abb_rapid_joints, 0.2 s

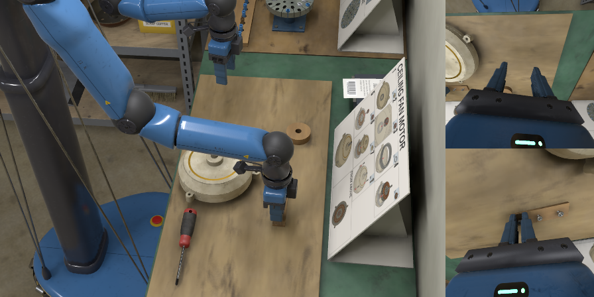R joints 2 16 67 0 -83 0, 528 -232 38, 0 0 -100, 4 100 0, 12. L joints -19 -8 118 0 -110 8, 360 119 159, 0 -1 -100, 19 98 -1, 51. Torso joints 828. Base. Camera 640 -1313 1436, -14 67 -73, 99 15 -6
T_ROB_R: MoveAbsJ [2.1,16.2,67.2,-0.1,-83.4,0.4], vmax, fine, tool0;
T_ROB_R: g_MoveTo 12.4;
T_ROB_L: MoveAbsJ [-18.7,-8.2,118.3,0.4,-110.1,7.7], vmax, fine, tool0;
T_ROB_L: g_MoveTo 51.1;
Set_torso [828.2];
Set_base [0.0,0.0,0.0];

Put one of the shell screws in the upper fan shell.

T_ROB_R: MoveAbsJ [2.1,16.2,67.3,-0.1,-83.4,0.4], vmax, fine, tool0;
T_ROB_R: g_MoveTo 0.0;
Set_base [-0.1,-0.2,0.0];
